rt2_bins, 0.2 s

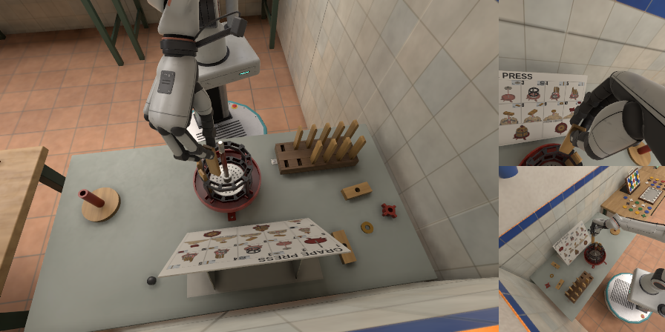R 639 -170 362, 19 18 -97, 66 -75 -1, 5, tips 21 51 176, 34 77 178, 9 79 177, -15 60 79, -31 59 72. Base. Camera 945 -193 806, -44 19 -88, 39 92 0

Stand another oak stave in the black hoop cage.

0 129 118 126 128 128 134 255 128 128 128 128 128 128 128 128 128 128 128 128 128 128 128 128 128 128
